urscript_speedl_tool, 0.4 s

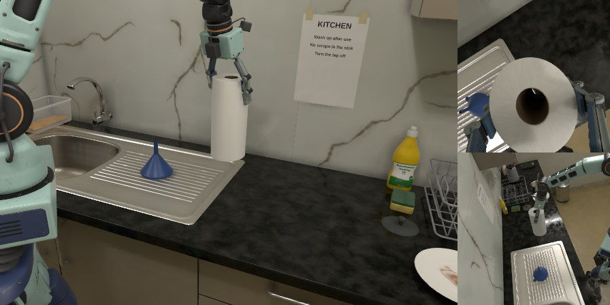R 18 259 995, 20 95 23, 79 -1 -61, 95. Camera 594, 2 40 92, 100 -4 0

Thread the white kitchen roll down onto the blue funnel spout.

speedl(in_tool([-0.010, -0.244, -0.005, 0.13, 0.00, -0.43]), a=5)
rq_move(88)
